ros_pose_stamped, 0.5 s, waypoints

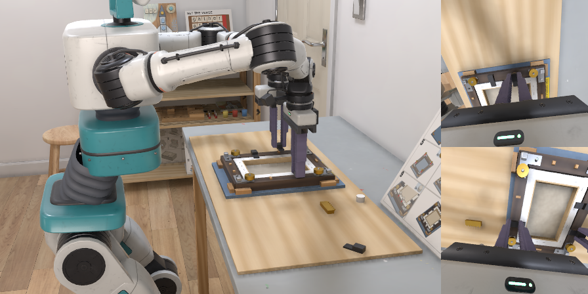R 474 -133 838, 1 0 -100, 6 100 0, 21. L 483 49 852, 0 0 -100, 100 -6 0, 15. Base. Camera 18 -1316 1350, 20 92 -33, 98 -22 -3
right_pose: {position: {x: 0.4742, y: -0.1327, z: 0.8385}, orientation: {x: 0.031, y: 1.000, z: -0.001, w: 0.004}}
right_gripper: {position: 0.0213}
left_pose: {position: {x: 0.4830, y: 0.0494, z: 0.8523}, orientation: {x: 0.727, y: 0.687, z: -0.001, w: 0.001}}
left_gripper: {position: 0.0152}
base: {forward: 0.0000, left: 0.0000, turn_left: 0.000}

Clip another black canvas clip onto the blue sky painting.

right_pose: {position: {x: 0.4744, y: -0.1324, z: 0.8222}, orientation: {x: 0.027, y: 1.000, z: -0.001, w: 0.003}}
right_gripper: {position: 0.0000}
left_pose: {position: {x: 0.4838, y: 0.0497, z: 0.8414}, orientation: {x: 0.726, y: 0.687, z: 0.000, w: 0.000}}
left_gripper: {position: 0.0003}
base: {forward: 0.0001, left: 0.0001, turn_left: 0.000}
